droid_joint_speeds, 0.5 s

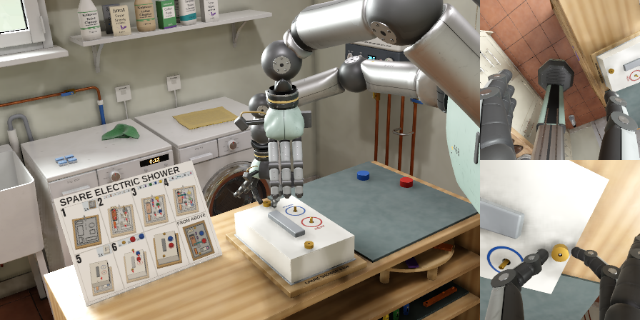R joints 83 60 -102 64 -72 5 128, 541 -544 118, 0 0 -100, 84 -55 0, 33, tips 0 -26 145, 23 101 131, 0 24 147, -23 96 135. L joints 138 3 -116 94 -63 46 -89, 483 -29 440, 0 0 -100, 0 -100 0, 126, tips 0 76 145, 23 -74 147, 0 -74 147, -23 -74 147. Torso joints 909. Base. Camera 494 999 903, 7 -92 -38, -100 -5 -6

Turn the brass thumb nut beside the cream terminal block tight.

[0.09, 0.00, -0.15, 0.03, 0.06, 0.06, -1.36, 0.82, 0.000, 0.010, 0.000, 0.000, 0.000, 0.000, 0.000, -0.011, 0.000, 0.000, 0.005, -0.005, 0.00, 0.00, 0.00, 0.00, 0.00, 0.00, 0.00, 0.00, 0.000, 0.000, 0.000, 0.000, 0.000, 0.000, 0.000, 0.000, 0.000, 0.000, 0.000, 0.000, 0.000, 0.000, 0.000, 0.000]
